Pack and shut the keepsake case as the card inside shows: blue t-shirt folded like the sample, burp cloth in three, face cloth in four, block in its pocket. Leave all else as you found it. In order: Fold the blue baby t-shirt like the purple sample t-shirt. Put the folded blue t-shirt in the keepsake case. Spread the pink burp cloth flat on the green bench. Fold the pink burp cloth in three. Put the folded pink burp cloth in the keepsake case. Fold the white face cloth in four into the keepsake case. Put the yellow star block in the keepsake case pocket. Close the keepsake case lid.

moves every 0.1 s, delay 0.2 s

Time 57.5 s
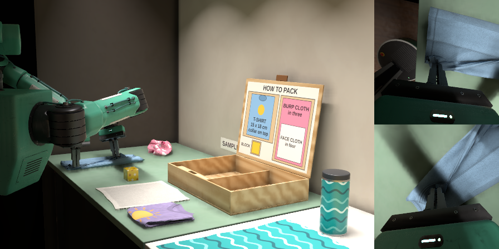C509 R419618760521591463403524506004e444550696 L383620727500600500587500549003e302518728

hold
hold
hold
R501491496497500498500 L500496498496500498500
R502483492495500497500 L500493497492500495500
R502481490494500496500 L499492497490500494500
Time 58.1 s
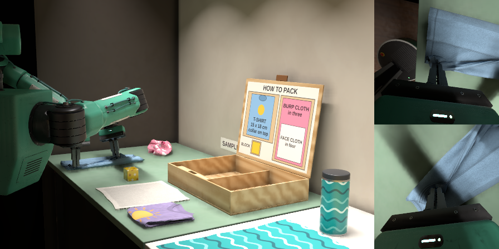C509 R419618760521590463403525505004e444550696 L383620727501600499587500549003e302518728

R504483490493500496500e490491503 L499492496490500494500
R505485489493500496500e489487503 L501493495490500494500
R505487489494500496500 L501494495490500494500
R505490488494500496500 L501496495490500495500
R506494488493500496500e494498501 L502497495490500495500
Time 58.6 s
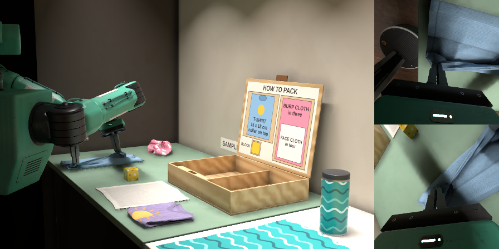C509 R422609755527584452405532502004e442545696 L383616725511597481587500549003e292524732

R507496488493500497500e494498502 L503498495489500494500
R506497487494500497500e497497500 L502498495488500493500
R507499486495500496500e499498500 L502498494488500493500
R508500485494500496500e497496500 L503498493488499493500
R509499484494501497500e496492500 L504498492488500492500
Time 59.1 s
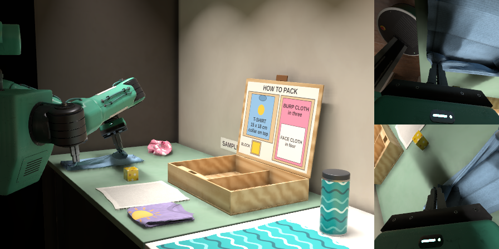C509 R425607749532575443407538497004e441541696 L384615723522589461587500549003e285535736

R509498484494500497500e496492500 L504499493488500492500
R510499483494500496500e497494500 L504499493487500493500
R510499484494500497500e498496500 L503499493488500494500
R506499490e498497500 L502499495493500496500
R502499495499500499500
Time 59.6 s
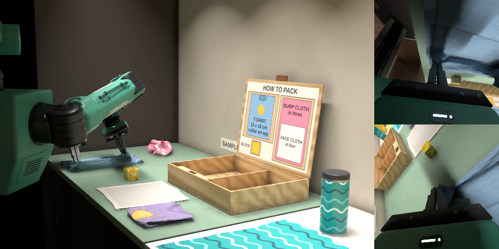C509 R430607740537566435410543493004e441536695 L386615720533574441587500549003e279549738

hold
hold
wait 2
R500499499 L500499498
R501499499 L501499498
hold
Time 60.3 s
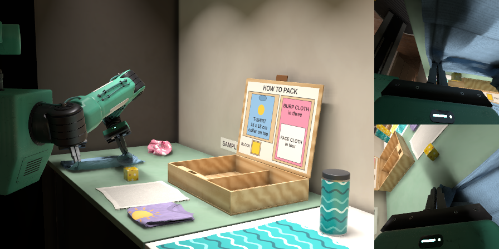C509 R431607738538564433411544492004e441535695 L387615719535571438587500549003e278553738

hold
hold
hold
Le505494500
Le510479499
L500499498e512468497
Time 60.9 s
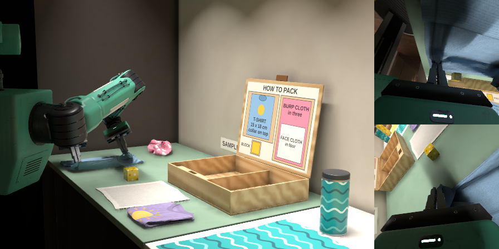C509 R431607739538564433411544492004e441535695 L387615719535571438587500549003e279553738

R500499498 Le515468496
Le516467494
L499499500e518469493
Le516477494
hold
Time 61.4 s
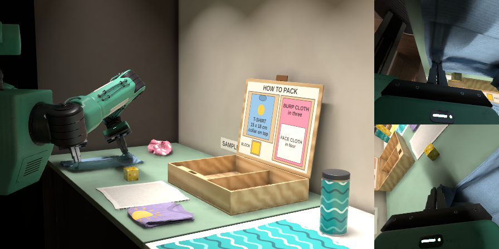C509 R431607738538564433411544492004e441535695 L387615718535571439587500549003e285536736

hold
hold
hold
hold
hold
hold
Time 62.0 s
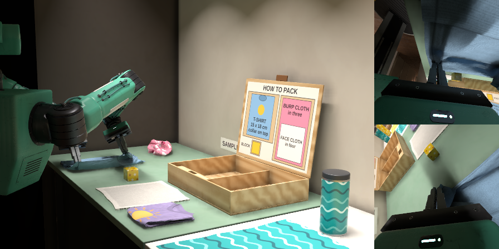C509 R431607738538564433411544492004e441535695 L387615719535571439587500549003e288530735

R496500505 L498500503499500500500
R492501511e481509509 L496500506498500499500
R491503513e477509510 L495500507498500498500e491516504
R491504512e477510509 L495500507498499498500e490518505
R492504511e478511509 L496501506498500499500e492518504
R493505510e478512508 L496502506498500499500e494517504
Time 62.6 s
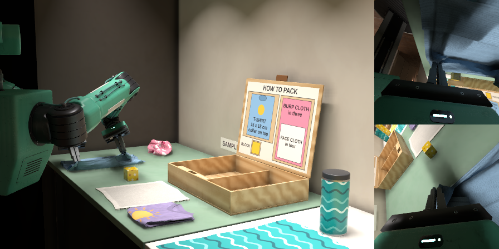C509 R429608743537564433411544492004e436536697 L386615721535569437587500549003e286533735

R493506510e479513508 L496502505e496516502
R493507510e479515507 L497503505499500499500e495517502
R494507509e479516507 L497504504499500499500e496518502
R494508508e479517506 L497505505499500499500e498517502
R494510507e479520506 L497506504499500499500e499517502
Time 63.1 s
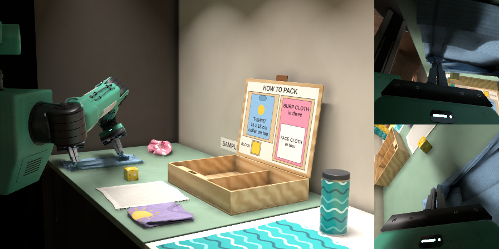C509 R425612750537564433411544492004e425541701 L383617725537566435587500549003e282541737

R495510506501500500500e482520505 L497506503e497515502
R497506503 L498504502499500500500
hold
hold
hold
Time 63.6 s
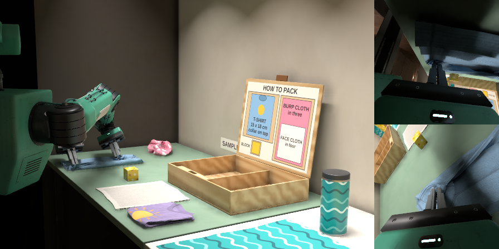C509 R422617753537564433411544492004e417548703 L382620727537564433587500549003e279548738

hold
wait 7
R500499499500500500503 L500499499500500500510
R500499499500500500506 L500499500500500500507e497508500
L499499501e498512501
R499498499501500500500 L499498501501500500500e498510501
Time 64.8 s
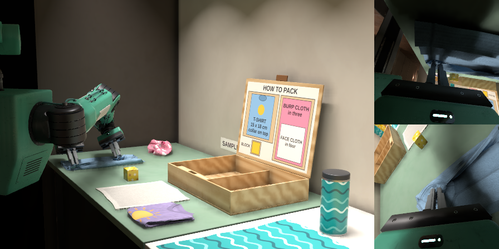C509 R422616754537565433411544492010e416548703 L382620727537564433587500549012e279548738

R498498501503500502500 L499498502503500502500e499503500
R496498504506500504500 L498499503506500503500e501499500
R496498507507500504500e504502500 L497499505507500504500
R494498509507500504503e504505500 L495498507507500504503e501494499
R493500510507500505500e503507500 L495498508507500504500e501498500
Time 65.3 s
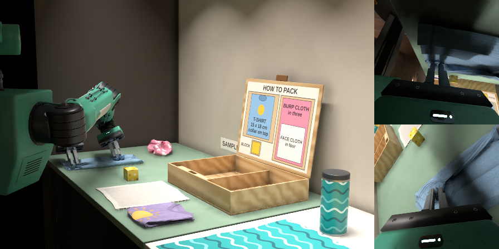C509 R421616755535568436409542494010e417546703 L381620729536568436587500549010e277550738

R492499512508500505500e502507500 L495498508507500504500e500496500
R492499511508500504500e502506500 L495498508508500504500e502493499
R493497509508500504509e503503500 L495497508508500504509e502488499
R493493509509500505500e509497497 L495494508509500505500
R494488508510500506508e515493496 L495490508510500506508
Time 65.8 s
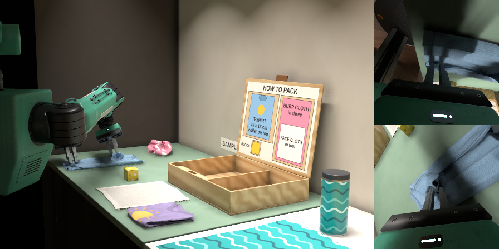C509 R417616762530579447406535500013e420547703 L378619734530578446587500549013e277546738

R495484506511500506500 L496485507511500506500
R496481504512501506503 L496482505511501506500
R497479501512505506500 L498480502512503506500
R498479498512509505504 L499480500513504507505
R498478496513511505500 L500480499513505507500
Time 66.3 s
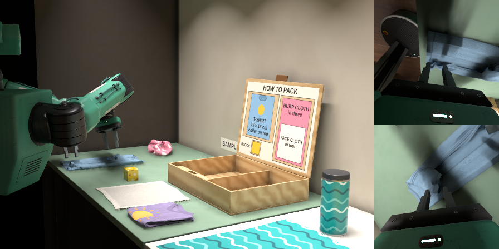C509 R414608767520592465403524508033e430538699 L376612738521591464588499548030e279533735

R497476495513511505504 L500479498513506506500
R497474493513511505500 L499477496513506506500e513470488
R497473492513511505504 L499475496513506506505e513469486
R498471489513511505500 L500474495513506506500e513471485
R498472489512510505500 L500475494512505506500e512474485
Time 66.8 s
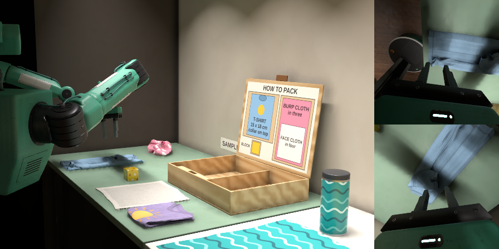C509 R412595764506599486406510531045e445524690 L376600737507599486592499539040e285517730

R499482492507507503500 L500484496507503503500
L500495499502501501500
R499501501500500500500 L499500501
L499500500500500500500
R499498498500500500503 L498496499
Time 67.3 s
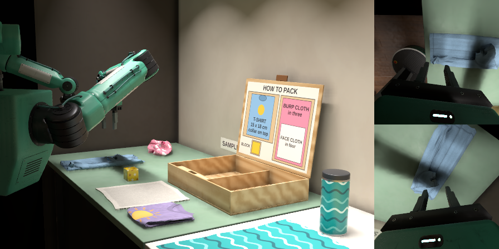C509 R412586761500600500410500544045e455515680 L376592736500600500594500533040e289506724

R498498496500502500500 L493483501500504500500
R497499495500505500503 L488470504500508500500
R495499495500506500500 L485466505500509500500e482492495
R494498495500506500500 L485467505500510500500e484492495
R493499494500505500500 L486467505500510500500e484494495
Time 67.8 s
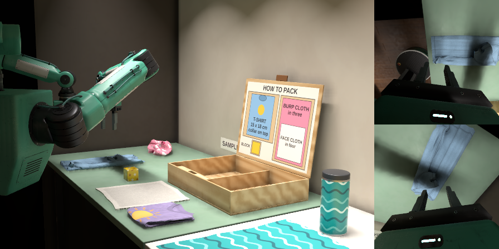C509 R411587760500600500412500548049e455515680 L372584737500600500597500526040e285504723

R492500493500505500505 L486469505500509500500e485496496
R491500492500506500500 L486471505500509500500e486497496
R490499492501506499500e494494500 L486472504500509500500
R489500491502507498500e492491500 L486473503500510500500
R487501490503509497500 L486475503500510500500
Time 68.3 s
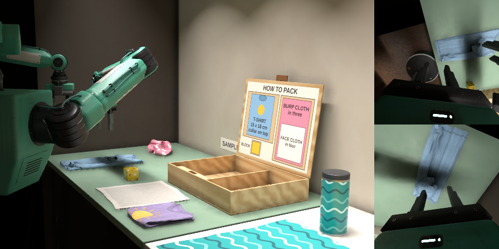C509 R407587757500600500418500557054e454513679 L365567741500600500600500508040e275500719

R484504488504509496500 L487478503500509500500
R482506487504509496500 L487479504500509500500
R480508486504509496500 L487480503500508501500
R478510485504509495500 L487481502500506501500
R478511484504510496500 L487483502500505500500
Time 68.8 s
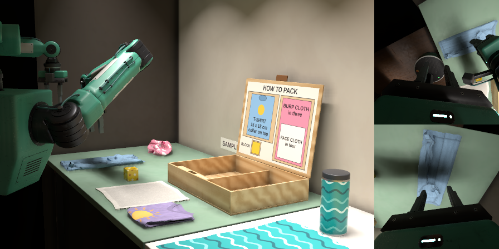C509 R398589751507600506429501570054e449507678 L357554743501600500599499490040e268499717

R478513484504510496500 L487484502500506500500
R478514485504509496500e474492506 L487485502500506500500e492498496
R479514486504509496500e472493507 L487486501500505500500
R481514487504509496500e473495507 L488487500501505500500
R484515488504509496500 L489489500501505500500
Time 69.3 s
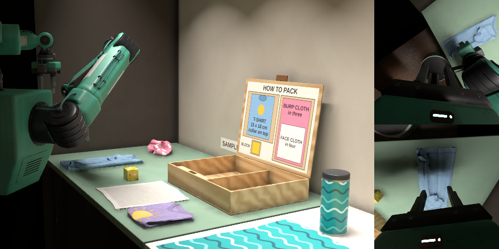C509 R387596744516598510441501581054e438501680 L351546745500600499598500480040e262498715

R485518489503505497500 L493494500500504500500
R485520490501501498500
R486523490501500498500
R488524491501500498500
R491522493501500498500e489515512
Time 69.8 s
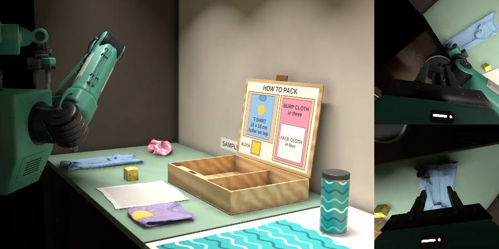C509 R377605738524596513451500587054e425500684 L346542745501600500596499473040e258497714

R493519495501500499500e497519512
R497516497e500516510
R500513498e499511507
R501510499e499508505
R500509499e499508505
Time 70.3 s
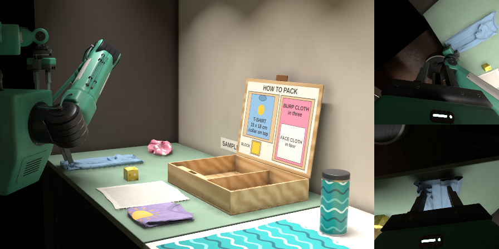C509 R373618736527595515451500587054e419507689 L346542745501600500596499473040e259498714

R500506499e499507504
R501504499
R501502499
hold
hold
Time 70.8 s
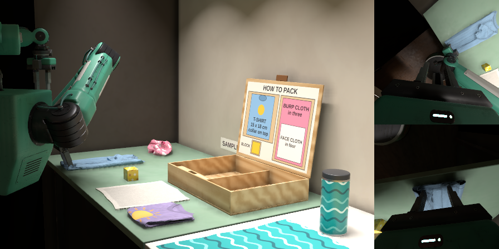C509 R373622736527595515451500587054e419509691 L346542745501600500596499473040e259498714

R501501499
hold
L501499499
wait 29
R501500499500500499493
hold
R501501499 L501499498
hold
R501501498500500500493
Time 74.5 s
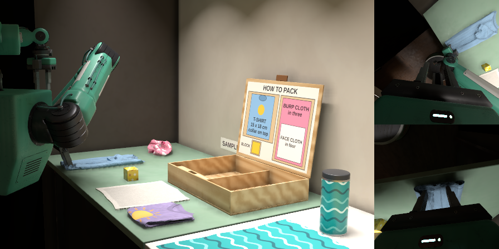C509 R373622736527595515451500587047e418509691 L346542745501600500596499473040e259498714

L501499499
hold
R501501499500500500493
hold
hold
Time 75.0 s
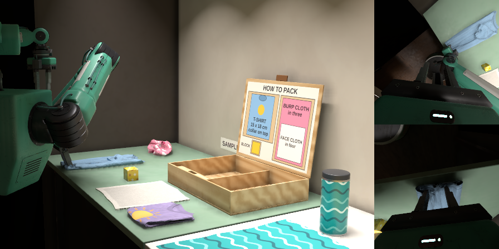C509 R373622736527595515451500587034e418509691 L346542745501600500596499473040e259498714

hold
R501501499500500500493
hold
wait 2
R501501498500500500493
hold
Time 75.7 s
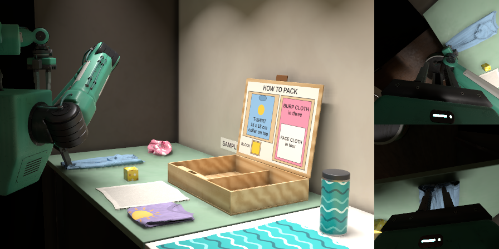C509 R373622736527595515451500587027e418509691 L346542745501600500596499473040e259498714

hold
hold
R501501499500500500492
hold
hold
hold
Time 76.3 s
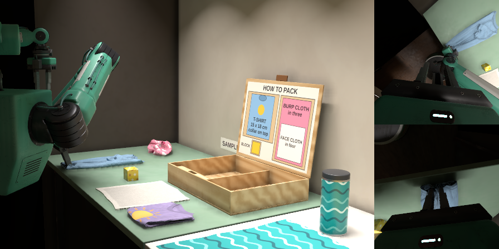C509 R373622736527595516451500587013e418509691 L346542745500600500596499473040e259498714

R501501498499500500495
hold
R501502499500500500500
R500502499500500500495
R500501498500500500495
R501502498
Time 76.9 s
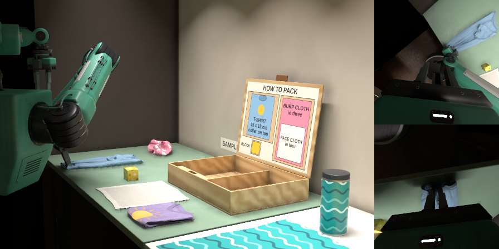C509 R373622736527595515451500587006e418510691 L346542745501600500596499473040e259498714

hold
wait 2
R501497499499500502500
R502492499498500504500
R504488500498500504500
R505486501498500504500
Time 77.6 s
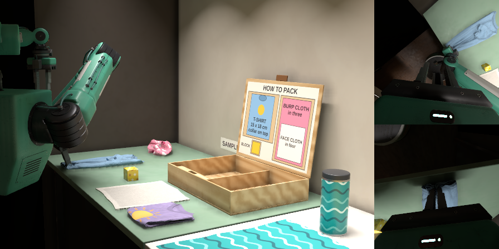C509 R373621736525596514451500587006e419509691 L346542745501600500596499473040e259498714

R505485501497500504500
R506484501497500504500
R508482503496500507500
R511480504495500510500
R514479505494500511500
